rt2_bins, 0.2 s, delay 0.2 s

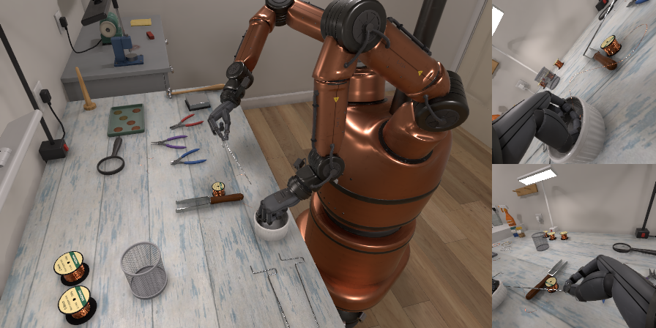R 516 -49 122, -10 80 -59, 100 7 -7, 0, tips 13 36 104, 14 44 105, 5 37 56, -8 35 49. L 454 210 21, 14 1 -99, -98 -11 -14, 0, tips 15 -33 91, 16 -43 92, 5 -37 53, -8 -36 48. Camera 648 746 683, -19 -75 -64, -97 24 0

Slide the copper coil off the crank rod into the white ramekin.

0 128 128 128 128 128 128 255 128 128 128 128 128 128 128 128 128 128 128 128 128 128 128 128 128 128 231 128 130 128 128 127 128 128 128 129 128 128 129
